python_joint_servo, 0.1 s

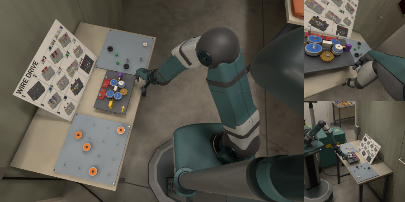R joints -41 36 126 -20 14, 421 339 937, -7 13 -99, 87 49 0, 21, tips 15 22 124, 15 72 125, 6 43 74. Torso joints 728. Base. Camera -61 329 1827, 39 -5 -92, -2 -100 5
arm.servo_j([-0.707, 0.623, 2.200, -0.341, 0.246])
arm.gripper.move(0.021)
arm.move_thumb(0.015, 0.022, 0.124)
arm.move_index(0.015, 0.072, 0.125)
arm.move_middle(0.006, 0.043, 0.074)
torso.move(0.728)
base.move(0.000, 0.000, 0.000)

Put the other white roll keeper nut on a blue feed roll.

arm.servo_j([-0.655, 0.639, 2.261, -0.418, 0.246])
arm.move_thumb(0.016, 0.022, 0.124)
arm.move_middle(0.006, 0.043, 0.073)
